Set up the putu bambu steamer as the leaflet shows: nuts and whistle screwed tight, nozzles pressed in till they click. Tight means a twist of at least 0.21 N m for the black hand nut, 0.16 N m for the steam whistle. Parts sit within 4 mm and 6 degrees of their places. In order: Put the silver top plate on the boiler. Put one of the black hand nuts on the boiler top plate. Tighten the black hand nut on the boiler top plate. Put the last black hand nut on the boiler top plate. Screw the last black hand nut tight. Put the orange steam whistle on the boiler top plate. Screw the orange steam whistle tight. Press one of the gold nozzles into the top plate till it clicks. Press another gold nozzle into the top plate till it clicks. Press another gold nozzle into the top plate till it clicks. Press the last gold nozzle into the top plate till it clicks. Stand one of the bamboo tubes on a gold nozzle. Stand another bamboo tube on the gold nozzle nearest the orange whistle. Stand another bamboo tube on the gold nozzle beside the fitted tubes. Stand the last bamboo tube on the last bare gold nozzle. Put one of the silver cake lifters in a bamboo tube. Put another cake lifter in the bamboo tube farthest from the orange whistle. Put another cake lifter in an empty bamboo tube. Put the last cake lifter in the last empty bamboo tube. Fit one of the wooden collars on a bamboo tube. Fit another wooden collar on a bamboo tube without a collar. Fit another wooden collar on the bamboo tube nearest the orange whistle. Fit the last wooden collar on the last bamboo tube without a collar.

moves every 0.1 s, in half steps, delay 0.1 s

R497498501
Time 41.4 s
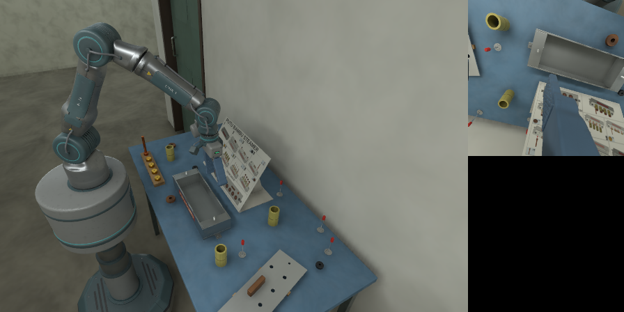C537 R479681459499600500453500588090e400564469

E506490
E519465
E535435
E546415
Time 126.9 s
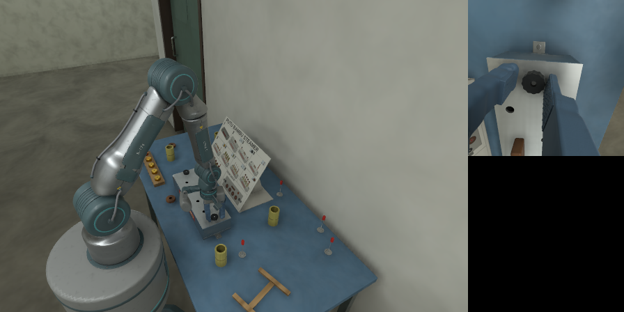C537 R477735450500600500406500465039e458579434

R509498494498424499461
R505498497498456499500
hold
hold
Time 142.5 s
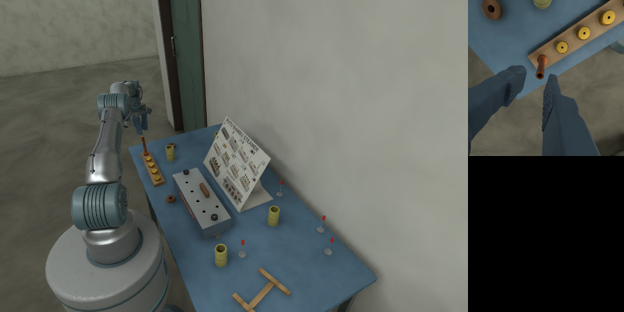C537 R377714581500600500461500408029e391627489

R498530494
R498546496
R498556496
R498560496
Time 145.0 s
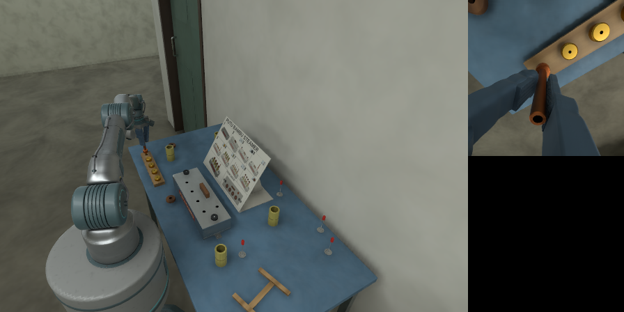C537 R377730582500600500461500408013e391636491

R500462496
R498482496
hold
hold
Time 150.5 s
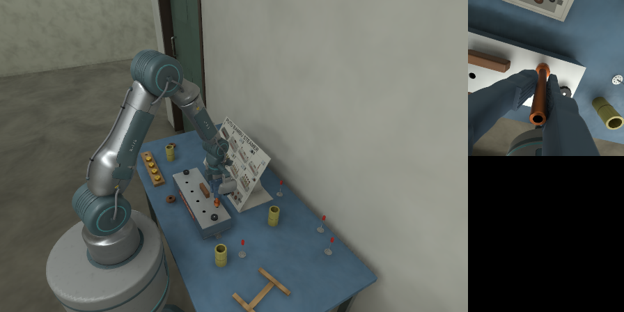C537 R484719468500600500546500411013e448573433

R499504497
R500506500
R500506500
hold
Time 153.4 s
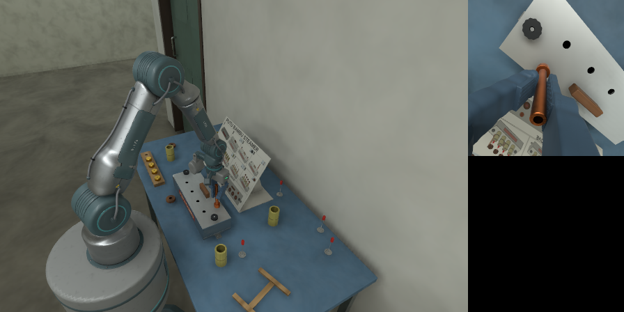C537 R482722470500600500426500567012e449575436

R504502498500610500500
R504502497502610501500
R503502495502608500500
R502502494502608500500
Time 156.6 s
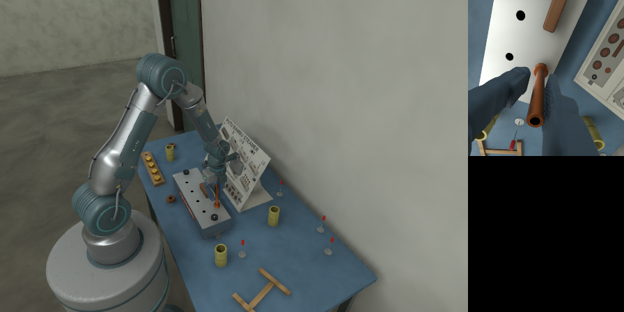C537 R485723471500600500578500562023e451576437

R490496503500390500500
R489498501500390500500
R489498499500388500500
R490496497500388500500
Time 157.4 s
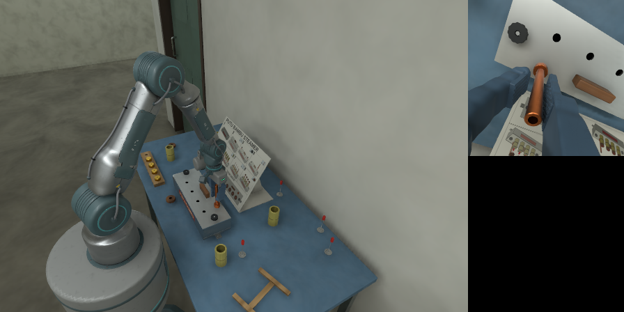C537 R482723471500600500431500573023e449575437

R495496489500390500500
R497498488500390500500
R500498488500390500500
R502498488498388498500
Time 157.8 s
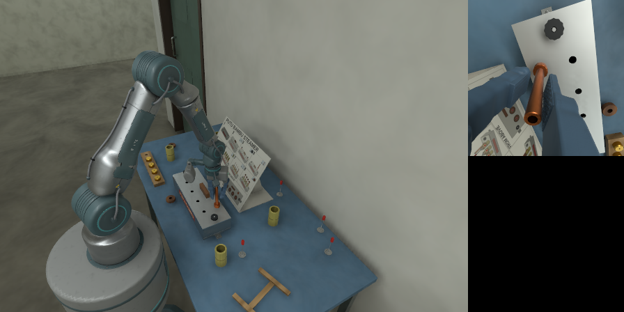C537 R481722469500600500400500499023e449574436

R502498490498388498500
R504498491500390500500
R506496492500390500500
R507496493499390499500
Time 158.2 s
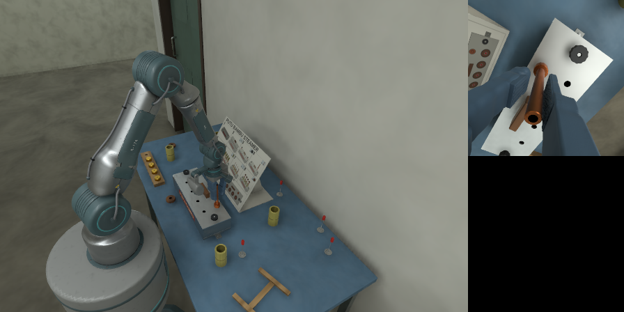C537 R482722468500600500433500426023e449574435

R509496495499392498500
R506498498500406500500
R504498501500424500477
R502498502500456500500
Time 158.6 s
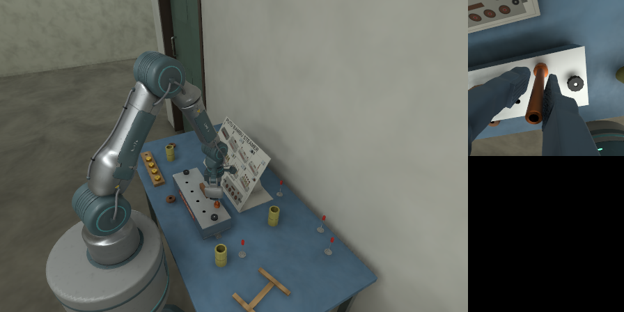C537 R483722467500600500504500400023e450574435

hold
hold
hold
hold
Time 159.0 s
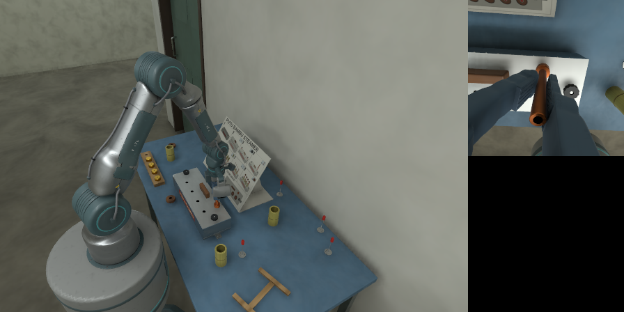C537 R484722468500600500524500403013e450574435

R499496496500506498500
R497496497500530500500
R495496497500560500500
R494496499500586500500
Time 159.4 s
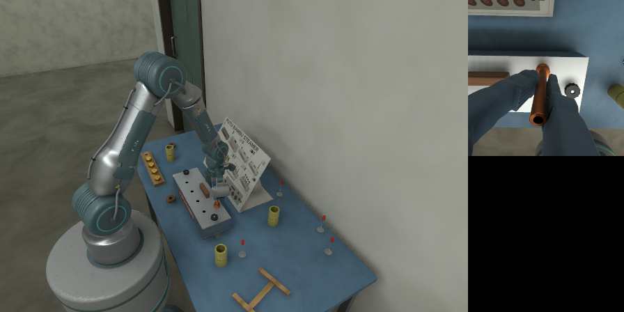C537 R484722468500600500515500401012e450574435

R492498500500602500500
R494498499500608500500
R494498500500610500500
R494498502501612502500
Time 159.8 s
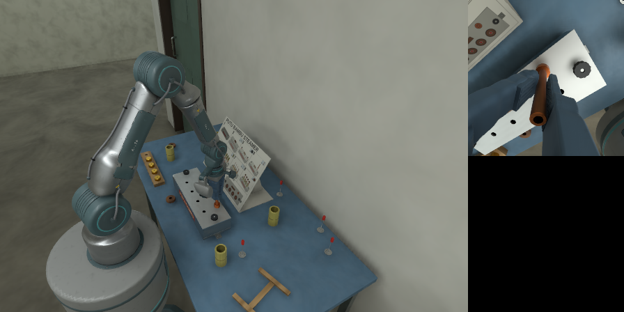C537 R483722468500600500447500415012e449574435

R494498503501612501500
R496498502502610501500
R499496504502610501500
R499496504502612500500
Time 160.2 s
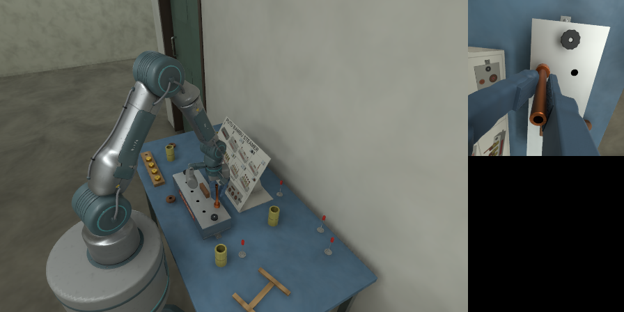C537 R482722469500600499402500482012e449574436

R500496504502612500500
R500496502502610500500
R503496501502610499500
R503496500502610499500
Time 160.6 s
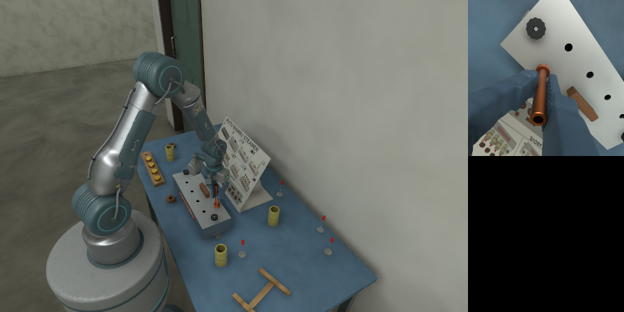C537 R482722470500600499420500560012e449575437

R503496500501612498500
R504496497501612498500
R505496497503610499500
R504498496502610498500
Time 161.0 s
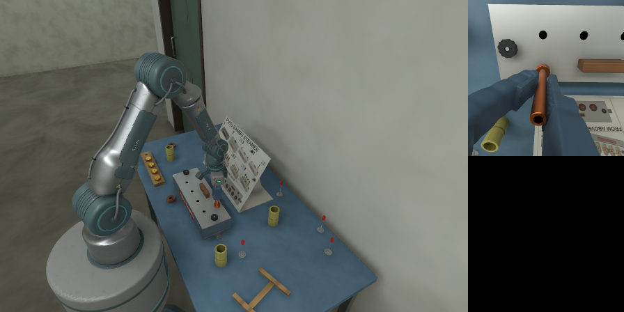C537 R483722471499600499491501600012e450575437

R504498496502612498500
R503496495501612497500
R503496494501610497500
R500496492500610497500
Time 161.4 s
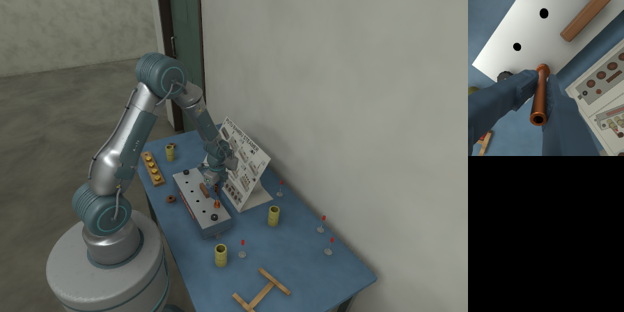C537 R484722471499600500567501574012e450575436

R500496493500610500500
R500496491500610500500
R498496491500608500500
R496496492500596500500
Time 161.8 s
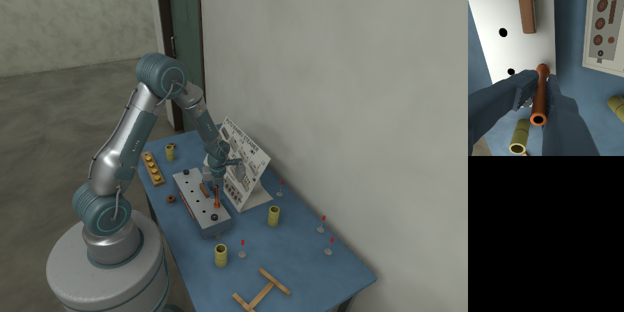C537 R485723469500600500600500502012e451575436

R497496494500576500500
R496496495500544500500
hold
hold
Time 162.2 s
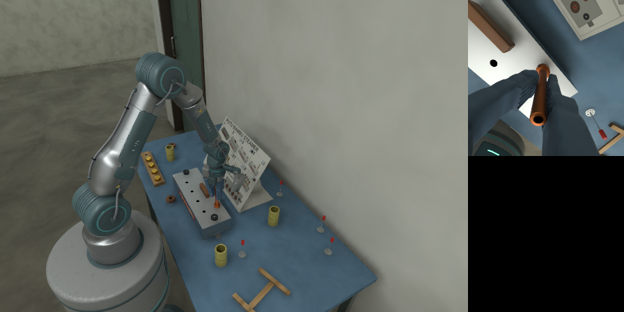C537 R485723469500600500586500449012e451575435

hold
R498496497500500500511
hold
hold
hold
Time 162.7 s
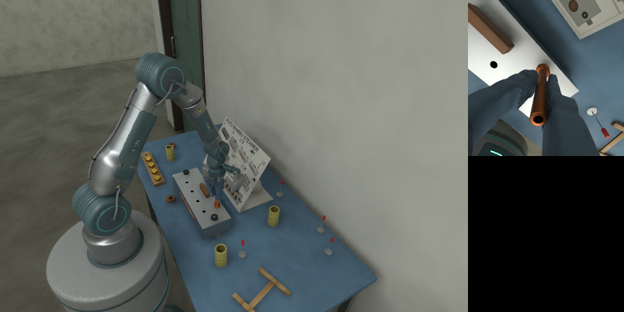C537 R485722468500600500585500448018e451575435

R500498500500482500500
R504498500500454500500
R505498502500426500500
R504498505499404498500
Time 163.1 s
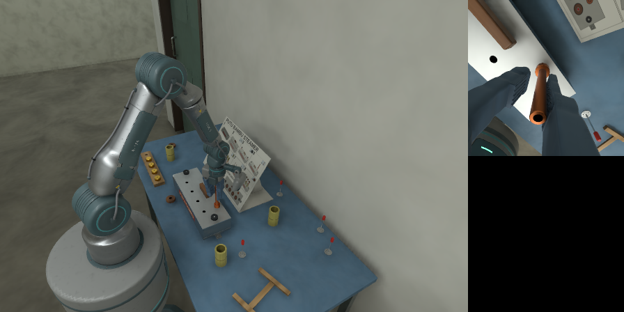C537 R485722468500600500592500462023e451575435

R502498508500392498500
R498498508500388500500
R495498507500388500500
R493498506500388500500
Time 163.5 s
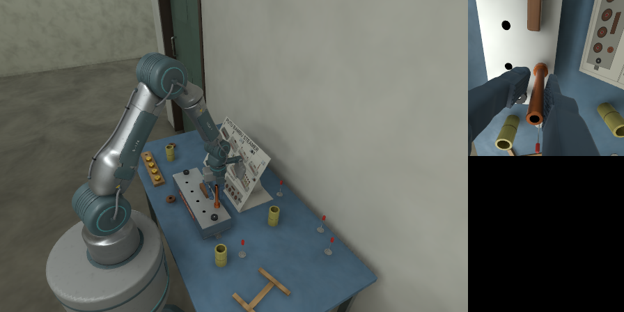C537 R486722470500600500593500536023e451575436

R492498504500388500500
R492498503500390500500
R488498500500390500500
R489496498500388500500
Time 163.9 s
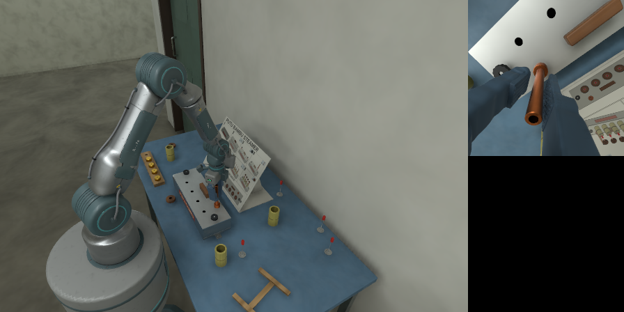C537 R484723472500600500536500593023e450576437

R489496498500388500500
R490498495500388500500
R491498494500388500500
R493498492500388500500
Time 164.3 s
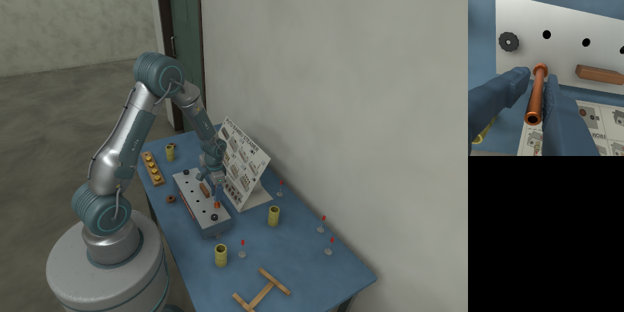C537 R482723472501600500455500589023e449575437

R493498489500390500500
R496498488500390500500
R496496488500388500500
R499496488498388501500
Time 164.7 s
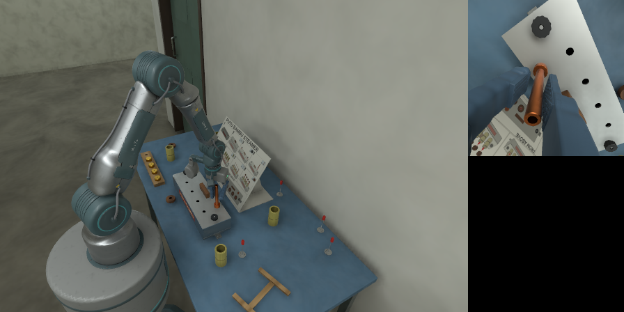C537 R481723470500600500404500527023e449574436

R501498488498388500500
R503498490500388500500
R503498493500398500500
R505498496499412497500
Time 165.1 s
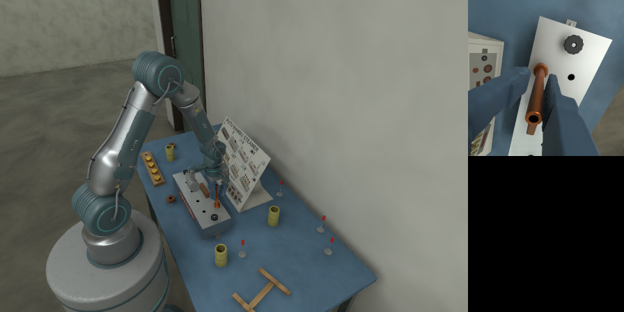C537 R481722468500600500416500446023e449574435

R506498497499440499477
R503498498500472500500
hold
hold
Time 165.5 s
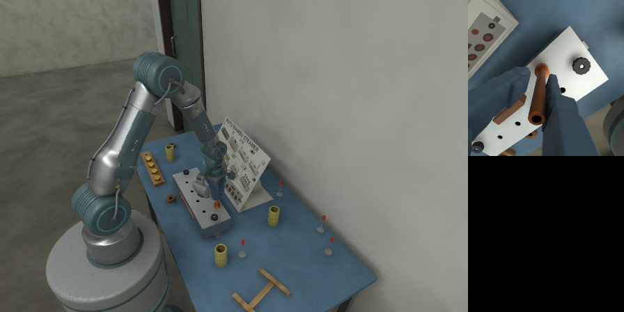C537 R482722468500600500448500414023e450574435

hold
hold
R496498498500518500500
R496498500500546500500
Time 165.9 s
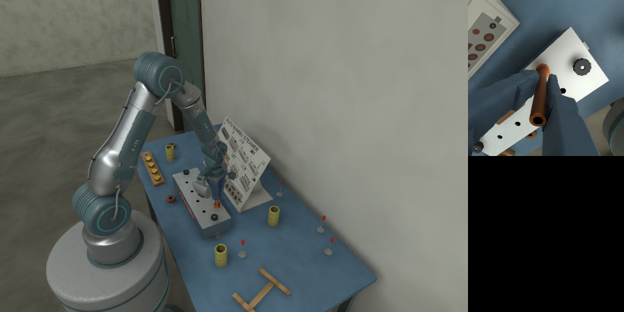C537 R483723468500600500448500414012e450574435

R496498501500574500500
R494498502500596500500
R496498505502608501500
R497498505502612501500
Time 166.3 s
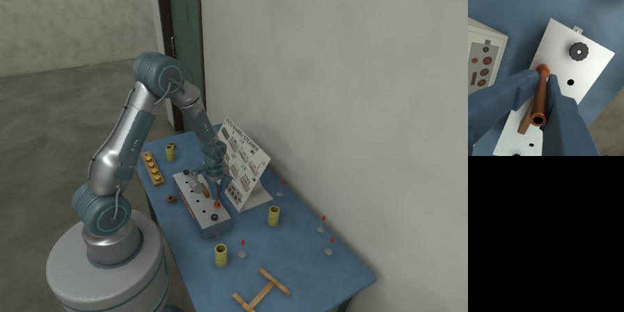C537 R482723468500600499413500450012e449574436

R498498506502612501500
R500498504502612500500
R500498504502612500500
R501498504502612499500
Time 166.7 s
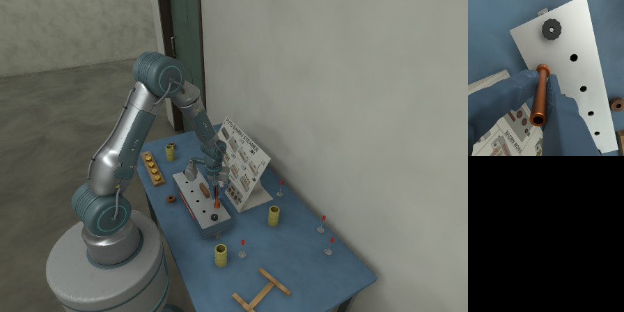C537 R482723470500600499405500530012e449575437

R504498502502612499500
R504498502501612499500
R504498501501612498500
R505498498503610499500
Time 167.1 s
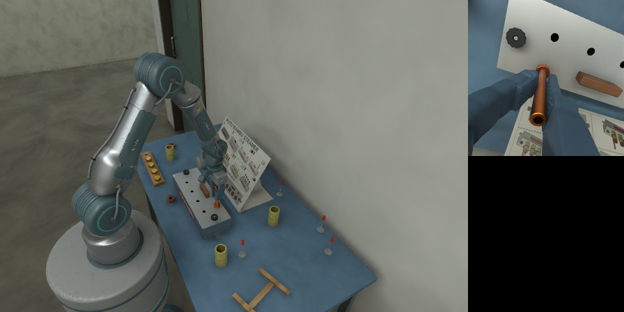C537 R483723471500600499459501591012e450575437

R505498497502610498500
R504498496502612498500
R505498495502612498500
R504498494501612497500
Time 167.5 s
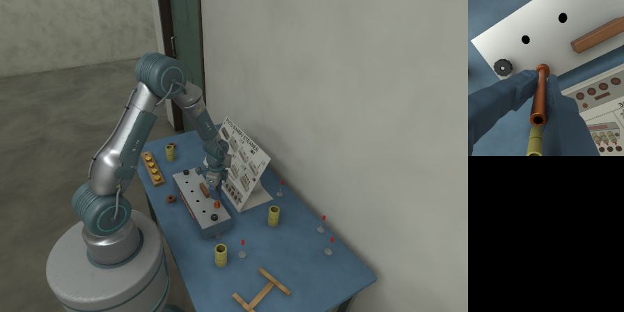C537 R484723471499600500540501592012e450575437

R503498493502612499500
R502498491501612499500
R501498491501610498500
R499498491500612500500
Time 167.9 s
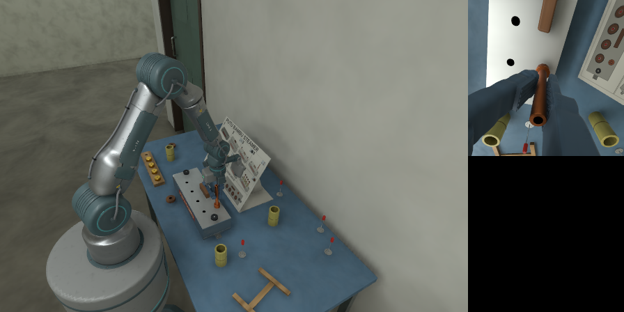C537 R485723470499600500595500532012e451575436

R497498492500604500500
R497498492500588500500
R496498495500560500500
hold
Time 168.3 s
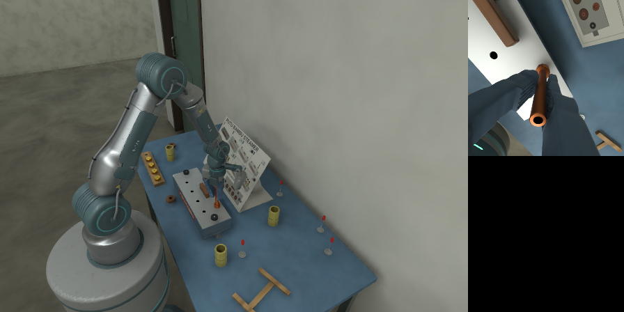C537 R485723469500600500591500459012e451575436

R498498497500506500500
hold
hold
R498498497500500500511
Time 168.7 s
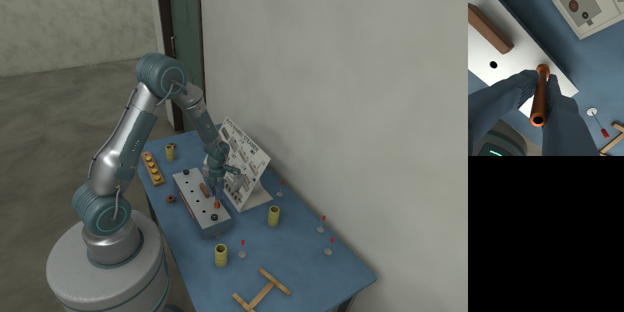C537 R485723469500600500585500448012e451575436

hold
hold
hold
R502496499500484500500
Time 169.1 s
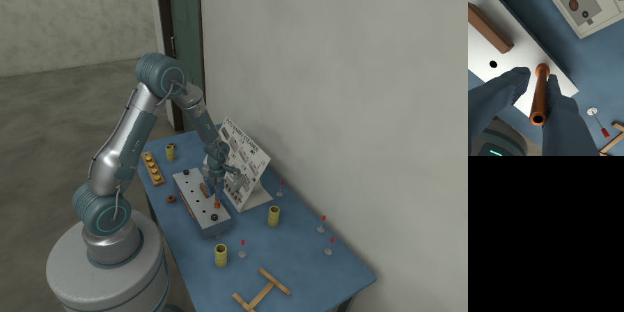C537 R485723468500600500585500448023e451575436

R504496500500454500500
R505498502499424498500
R504498505499404498500
R500498508500392500500
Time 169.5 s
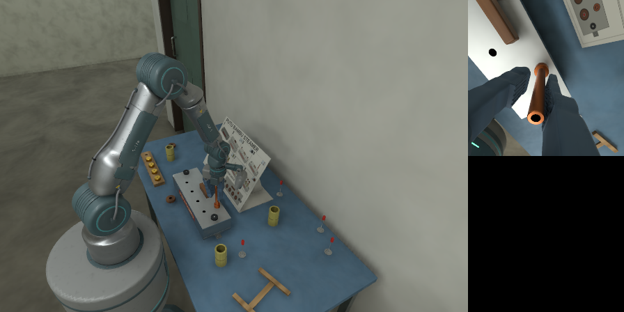C537 R486723469500600500597500477023e451575436

R498498508500388500500
R497498508500388500500
R493496506500390500500
R491498503500390500500
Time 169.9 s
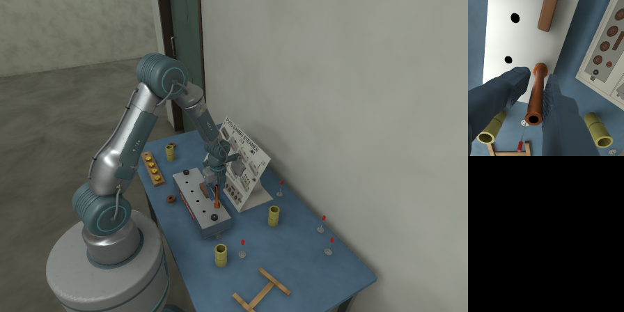C537 R486723471500600499584500555023e451576437

R490498501500388500500
R491498501500388500500
R489498500500388500500
R489498498500388500500
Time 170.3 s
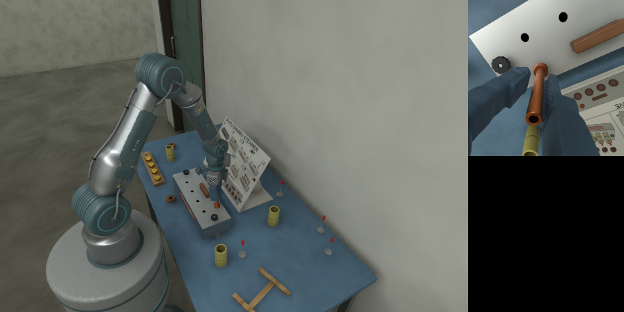C537 R484723472500600499516500599023e450576437

R490496495500388500500
R491496494500388500500
R491498491500390500500
R493498489499390502500
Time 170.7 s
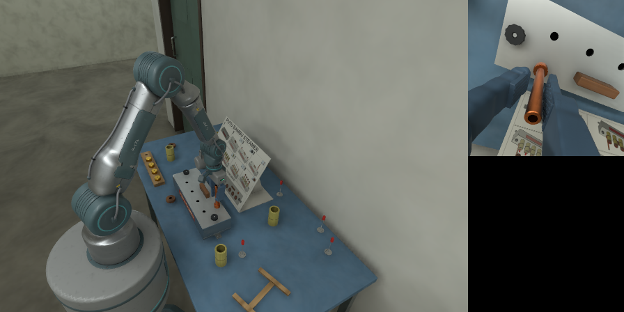C537 R482723471501600500437501578023e449575437

R495498488498388501500
R496498488500388500500
R499498488500388500500
R501496488500388500500
